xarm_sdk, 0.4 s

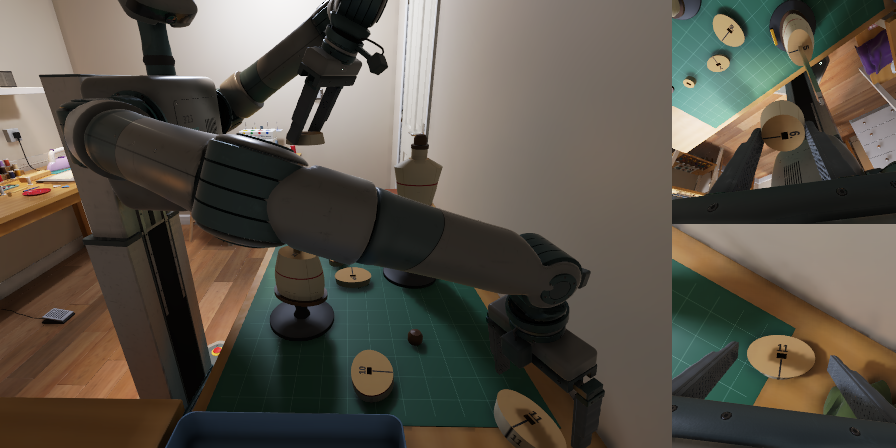R 818 -380 71, 26 13 -96, 45 -89 0, 128. L 404 -91 429, -46 22 -86, -41 -91 0, 60. Base. Camera 563 -780 528, -13 91 -40, 99 13 -2
right.set_servo_cartesian([817.7, -380.3, 70.8, 179.8, -16.8, 27.1])
right.set_gripper_position(850)
left.set_servo_cartesian([403.9, -90.5, 429.1, -179.7, 30.8, -24.3])
left.set_gripper_position(397)
base.move(0.0, 0.0, 0.0)

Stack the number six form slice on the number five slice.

right.set_servo_cartesian([817.8, -380.5, 70.6, 179.7, -16.8, 27.1])
left.set_servo_cartesian([388.2, -152.0, 422.3, -179.9, 32.7, -14.9])
left.set_gripper_position(331)
